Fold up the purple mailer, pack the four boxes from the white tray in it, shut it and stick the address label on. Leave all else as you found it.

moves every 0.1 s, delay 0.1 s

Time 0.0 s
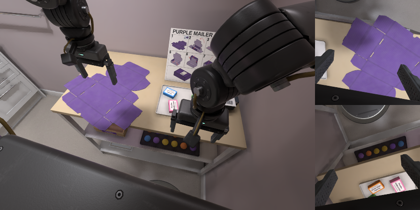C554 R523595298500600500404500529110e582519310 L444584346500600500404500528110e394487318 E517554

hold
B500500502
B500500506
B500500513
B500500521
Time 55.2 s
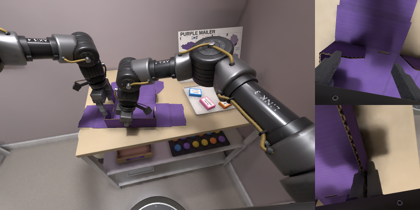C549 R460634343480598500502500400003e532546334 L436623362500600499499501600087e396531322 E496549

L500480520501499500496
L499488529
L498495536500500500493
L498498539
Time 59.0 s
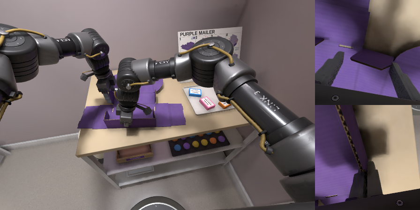C549 R460634343479598499503500400003e531547335 L435625381500600502499498600079e408536327 E496549

L500498475497500500508
L500500474
L500502474
L500505474
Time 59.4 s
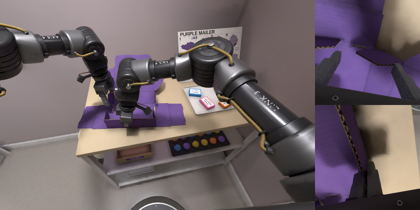C549 R460634343479598499503500400003e531547335 L435622373500600503499497600088e401533325 E496549

L500508476
L499510480
L499511484
R500510502 L499511488
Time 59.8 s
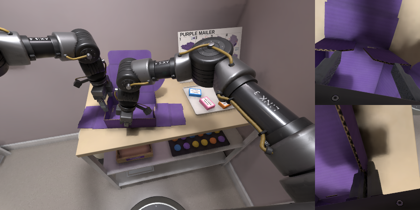C549 R460634343479598500503500400003e531547335 L435622366500600503499497600087e395533323 E496549

L498512491496499500495
L498512495
L498512498497500500488
L499511500
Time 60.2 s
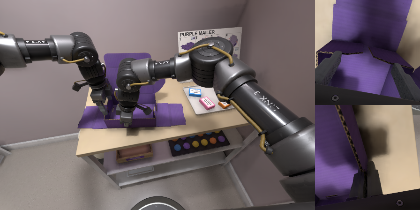C549 R460634343479598500503501400003e531547335 L435623363500600502498498600075e394534323 E496549

hold
hold
R500506502499500499519
R500500501499499499521
R499483501
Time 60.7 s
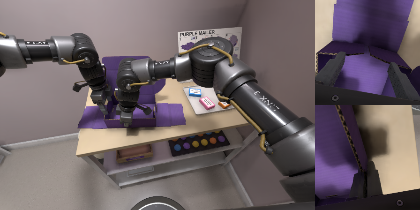C549 R460634343479598500503500400003e531547335 L435624362500600502498498600074e394534322 E496549

R502465502499498499517
R519455505500491497500e513461500
R540461507502483494492 L499510501
R559474510503475492500
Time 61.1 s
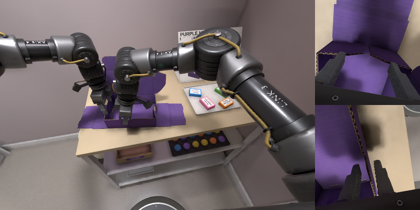C549 R462623343481598499508500400020e533539335 L436623362500600502498498600074e395534322 E496549

R569487512503470490495
R574495514502467489500
R574498515502466490500e540477499
R570503519502464493500
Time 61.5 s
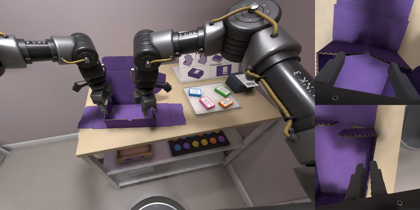C549 R486616347493600499543502410011e548528336 L435623362500600501498499600074e394534322 E496549

R562509523501462496497
R556514527501461498500
R552516528500461499495
R551517529500461499500
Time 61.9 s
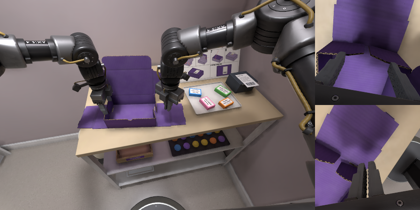C549 R514618356500600500584500446000e567523336 L435623362500600501498499600074e394533322 E496549

R549518528500461500500e527501498
R544524526500464500500e525511500
R538531522500470500500e522520502
R523537513500481500500e512529505
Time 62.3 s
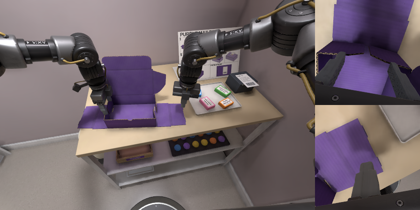C549 R532626365501600499600499492000e576527336 L435624362500600502498498600074e394534322 E496549

R510536507
R501530502e500526505
R499523502e503522503 L499510501498500499500
R498515502e502516502
